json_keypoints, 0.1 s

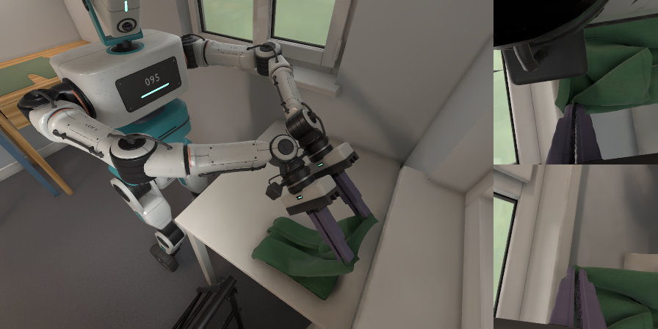R 783 -75 1026, 80 -27 -54, -56 0 -83, 5. L 783 54 1026, 81 -18 -55, -56 0 -83, 4. Base. Camera 734 -354 1507, -41 57 -72, 82 58 -1
{"right": {"points": [687.0, -43.4, 1090.7, 789.8, -75.4, 1036.3, 776.1, -75.3, 1015.8]}, "left": {"points": [685.1, 75.8, 1092.5, 776.0, 54.0, 1016.4, 789.4, 53.9, 1036.0]}, "base": [0.0, 0.0, 0.000]}

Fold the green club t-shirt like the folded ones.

{"right": {"points": [686.9, -42.4, 1098.6, 788.4, -74.4, 1042.3, 777.3, -74.3, 1025.7]}, "left": {"points": [684.9, 76.7, 1100.4, 777.0, 55.0, 1025.9, 788.2, 54.9, 1042.5]}}
